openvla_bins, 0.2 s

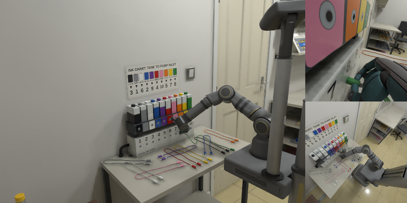R 204 220 1550, -28 65 70, 84 -19 50, 0, tips 13 32 90, 15 52 92, 5 38 53. Base. Camera 696, -5 -96 -26

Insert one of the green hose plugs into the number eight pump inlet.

128 128 128 128 128 128 0 125 116 136 125 141 137 128 128 128 128 128 128
